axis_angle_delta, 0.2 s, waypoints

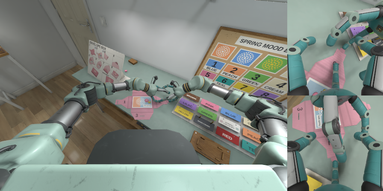R 528 -158 59, 12 70 -71, 80 -49 -35, 108, tips 0 -60 147, 52 30 147, -56 33 146. L 557 -141 51, 14 -79 -59, -36 -60 72, 102, tips 0 60 147, 52 -30 146, -50 -26 147. Base. Head 0 52. Camera 100 -2 621, 61 0 -79, 0 -100 0

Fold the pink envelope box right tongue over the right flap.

right position: -0.1 0.3 0.4; rotation: 0.99 0.15 -0.02 0.7; gripper: 9.3; thumb: 0.0 0.0 0.0; index: 0.0 0.0 0.0; middle: 0.6 -0.5 0.1
left position: -0.1 0.0 -0.5; rotation: -0.37 -0.92 0.08 0.6; gripper: 11.3; thumb: 0.0 -0.1 0.1; index: 0.0 0.0 0.0; middle: -0.9 -1.5 -0.1
head: -0.2 0.0
